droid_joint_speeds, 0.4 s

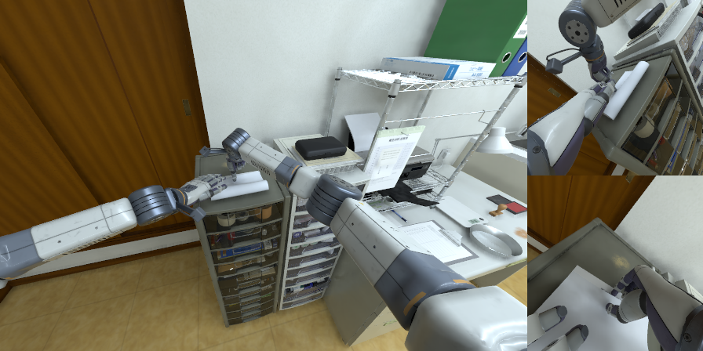R joints 76 8 -65 49 42 -68 39, 772 -69 1066, 0 0 -100, 100 -1 0, 6, tips 15 31 125, 16 62 126, 6 43 75, -10 41 66, -22 39 59. L joints 80 39 -90 104 40 -41 51, 615 31 1077, 28 -19 -94, -76 55 -34, 30, tips 55 -104 75, 27 -144 96, 4 -153 102, -18 -145 97, -40 -124 84. Torso joints 796. Base. Head -15 36. Camera 132 -22 1523, 78 -21 -59, -26 -97 0

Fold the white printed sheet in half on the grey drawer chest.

[0.01, 0.00, 0.00, 0.01, 0.00, -0.01, 0.00, 0.93, -0.001, -0.001, -0.003, -0.002, 0.000, -0.004, 0.000, 0.000, 0.000, 0.000, 0.000, 0.000, 0.000, 0.000, 0.000, -0.19, -0.66, 0.06, -0.14, -0.75, -0.89, 0.85, 0.69, 0.000, 0.000, 0.000, 0.000, 0.000, 0.000, 0.000, 0.000, 0.000, 0.000, 0.000, 0.000, 0.000, 0.000, 0.000, -0.004, 0.000, 0.000, 0.000, 0.00, 0.00]
